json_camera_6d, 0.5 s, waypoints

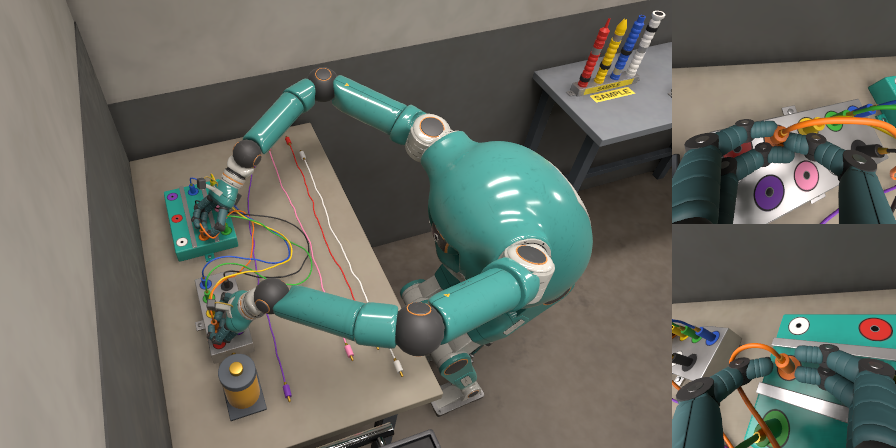R -346 22 1428, -51 86 9, -57 -42 71, 20, tips 0 -19 129, 12 18 130, -12 18 130. L -275 225 1261, -63 35 69, 1 -89 46, 0, tips 0 8 130, 12 -14 133, -12 3 125. Base. Camera 1162, 0 -65 -76
{"right": {"position": [-0.346, 0.022, 1.428], "rotation": [-0.642, -0.310, -0.701, -0.572, -0.415, 0.707], "gripper": 0.020, "thumb": [0.000, -0.019, 0.129], "index": [0.012, 0.018, 0.130], "middle": [-0.012, 0.018, 0.130]}, "left": {"position": [-0.275, 0.225, 1.261], "rotation": [-0.774, -0.300, -0.557, 0.012, -0.887, 0.461], "gripper": 0.000, "thumb": [0.000, 0.008, 0.130], "index": [0.012, -0.014, 0.133], "middle": [-0.012, 0.003, 0.125]}, "base": [0.000, 0.000, 0.000]}

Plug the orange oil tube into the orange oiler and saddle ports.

{"right": {"position": [-0.346, 0.026, 1.429], "rotation": [-0.647, -0.308, -0.698, -0.571, -0.411, 0.711], "gripper": 0.009, "thumb": [0.000, -0.014, 0.129], "index": [0.012, 0.012, 0.131], "middle": [-0.012, 0.012, 0.131]}, "left": {"position": [-0.274, 0.232, 1.266], "rotation": [-0.783, -0.293, -0.549, 0.006, -0.886, 0.463], "gripper": 0.000, "thumb": [0.000, -0.014, 0.110], "index": [0.012, 0.013, 0.116], "middle": [-0.012, 0.010, 0.120]}, "base": [0.000, 0.000, 0.000]}
